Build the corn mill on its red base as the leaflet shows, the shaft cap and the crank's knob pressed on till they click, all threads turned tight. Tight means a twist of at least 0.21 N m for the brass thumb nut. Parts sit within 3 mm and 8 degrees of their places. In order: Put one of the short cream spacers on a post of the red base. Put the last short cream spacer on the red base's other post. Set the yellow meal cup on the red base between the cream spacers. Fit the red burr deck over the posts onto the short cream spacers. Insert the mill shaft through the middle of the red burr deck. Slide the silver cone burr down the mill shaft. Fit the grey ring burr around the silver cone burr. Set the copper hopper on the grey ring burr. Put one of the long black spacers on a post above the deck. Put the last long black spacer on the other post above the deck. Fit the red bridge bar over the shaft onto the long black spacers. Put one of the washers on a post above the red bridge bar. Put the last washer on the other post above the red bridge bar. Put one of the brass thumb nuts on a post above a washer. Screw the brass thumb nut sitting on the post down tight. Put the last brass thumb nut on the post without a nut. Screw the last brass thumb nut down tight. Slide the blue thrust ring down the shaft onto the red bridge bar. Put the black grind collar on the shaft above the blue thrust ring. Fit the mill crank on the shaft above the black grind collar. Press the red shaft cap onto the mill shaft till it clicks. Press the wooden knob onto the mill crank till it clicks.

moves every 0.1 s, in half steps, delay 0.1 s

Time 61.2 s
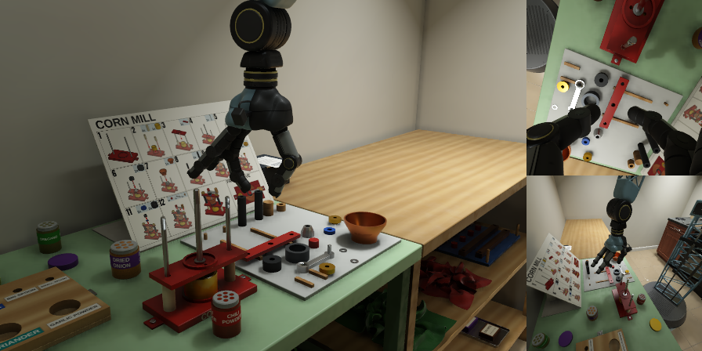C517 R501567465498600500410498543038t500469676i530625657m500529678r470625657e547395436

R561544578499514498500e538542556
R561546578499514498500
R561546578501514497500
R558548575502514499500
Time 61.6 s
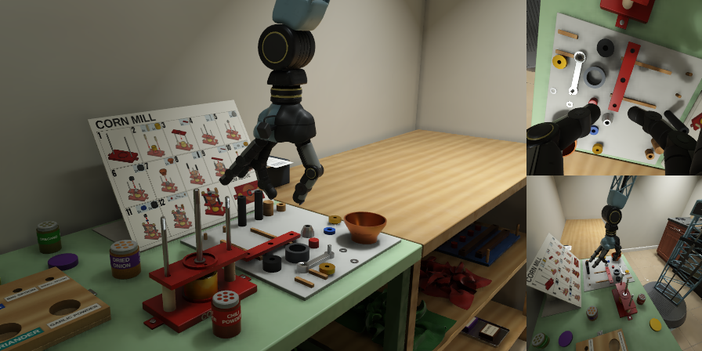C517 R513576480499600499415500552038t500469676i530625657m500529678r470625657e555404448

R552552564502512499500
R539554547500510500500
R521550528
R509538512
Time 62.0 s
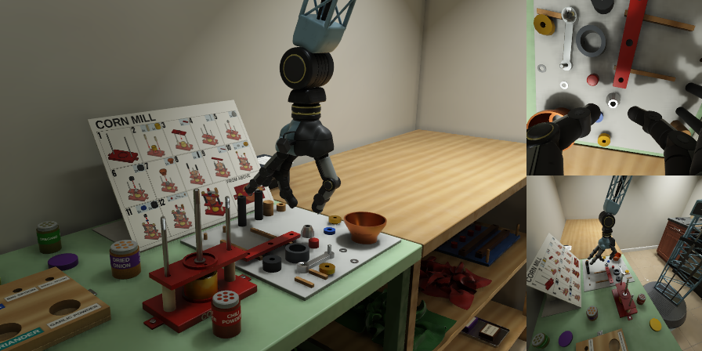C517 R524587493500600499419500559038t500469676i530625657m500529678r470625657e561414456

R503520501502500499500
hold
R499498498
hold
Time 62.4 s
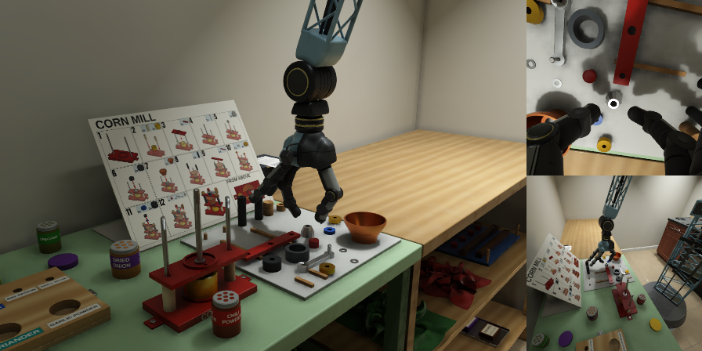C517 R525592495500600500420500560038t500469676i530625657m500529678r470625657e560419458

R500502500
R499520498
R499538498
R499548498
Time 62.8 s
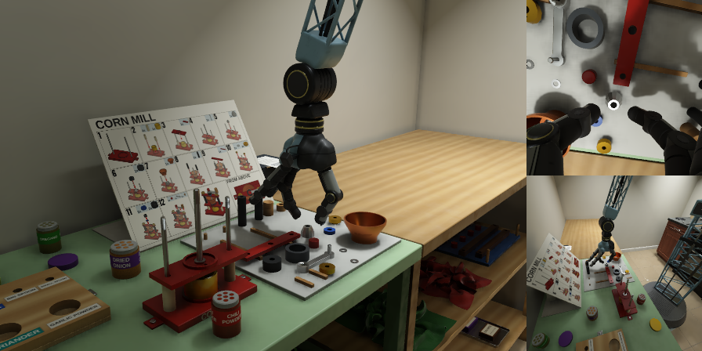C517 R525594495500600500420500560038t500469676i530625657m500529678r470625657e560419458

R500542500
R502526499
hold
hold
